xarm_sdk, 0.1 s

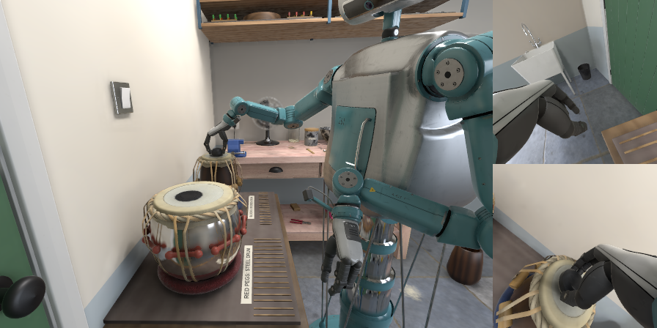R 504 -418 295, 1 -1 -100, 98 -21 1, 42, tips 14 18 124, 21 75 125, 4 75 125. L 270 239 139, 34 0 -94, 0 -100 0, 11, tips 15 -29 125, 15 -65 126, 6 -44 74. Base. Camera 482 638 526, -10 -96 -27, -99 11 -3
right.set_servo_cartesian([504.5, -418.1, 295.4, 179.2, 0.1, 78.1])
right.set_gripper_position(368)
right.move_thumb(14.4, 18.2, 123.8)
right.move_index(20.7, 75.0, 125.3)
right.move_middle(4.4, 74.7, 125.2)
left.set_servo_cartesian([270.3, 239.5, 139.1, 179.9, -20.0, 0.1])
left.set_gripper_position(95)
left.move_thumb(14.7, -28.6, 124.8)
left.move_index(15.4, -64.9, 125.6)
left.move_middle(6.4, -43.7, 74.4)
base.move(0.0, 0.0, 0.0)

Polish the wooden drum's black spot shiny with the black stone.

right.set_servo_cartesian([501.2, -453.2, 285.4, 180.2, 0.2, 78.1])
right.set_gripper_position(235)
right.move_thumb(19.1, 58.6, 109.1)
right.move_index(20.2, 46.9, 116.8)
right.move_middle(4.8, 59.5, 121.0)
left.set_servo_cartesian([270.8, 238.2, 139.5, 180.0, -20.0, 0.0])
left.set_gripper_position(91)
left.move_thumb(14.9, -28.6, 124.9)
left.move_index(15.3, -64.7, 125.6)
left.move_middle(6.4, -43.8, 74.5)
base.move(-0.1, -0.1, 0.0)
